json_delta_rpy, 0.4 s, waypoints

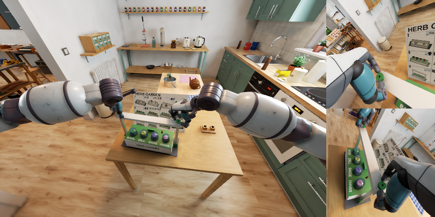R 584 -27 257, 0 -1 -100, 67 74 -1, 17, tips 24 32 133, 25 84 135, 9 54 91. L 604 336 258, 0 0 -100, -67 -75 0, 17, tips 24 -32 133, 26 -83 135, 9 -55 86. Base. Camera 162 9 713, 75 9 -65, 12 -99 0

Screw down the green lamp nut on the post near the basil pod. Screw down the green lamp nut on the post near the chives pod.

{"right": {"position": {"x": 1.1, "y": 3.8, "z": 0.2}, "rotation": {"roll": 0.8, "pitch": 0.5, "yaw": 38.3}, "thumb": {"thumb_x": 0.0, "thumb_y": 0.8, "thumb_z": 0.0}, "index": {"index_x": 0.2, "index_y": -0.4, "index_z": -0.7}, "middle": {"middle_x": 0.0, "middle_y": 0.6, "middle_z": 1.5}}, "left": {"position": {"x": -0.2, "y": 0.0, "z": -1.1}, "rotation": {"roll": 0.3, "pitch": 0.2, "yaw": 8.0}, "thumb": {"thumb_x": 0.1, "thumb_y": 0.2, "thumb_z": 0.0}, "index": {"index_x": -0.2, "index_y": 0.1, "index_z": -0.1}, "middle": {"middle_x": 0.0, "middle_y": 0.6, "middle_z": 6.1}}, "base": {"forward": -0.1, "left": 0.0, "turn_left": 0.0}}
